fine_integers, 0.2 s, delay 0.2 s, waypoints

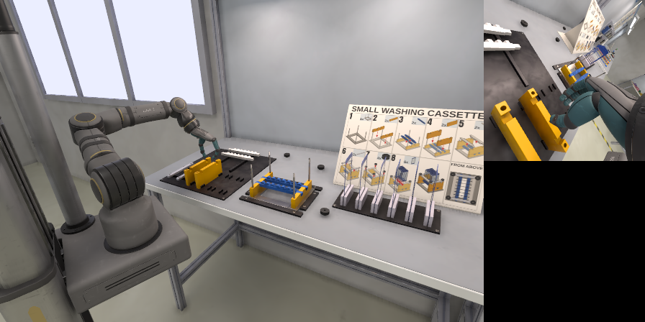R 421 230 110, -2 1 -100, 61 -79 -2, 31, tips 13 17 105, 18 61 105, 4 61 105. Base. Camera -5 -675 502, 49 78 -40, 82 -56 -8
42094,23029,10991,-29616,-10085,277,3104,1306,1750,10466,1752,6148,10508,392,6080,10543,0,0,0

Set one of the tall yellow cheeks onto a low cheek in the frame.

38934,28334,9191,-30856,-6027,75,3123,1304,1740,10477,1748,6129,10505,391,6075,10546,1,3,0
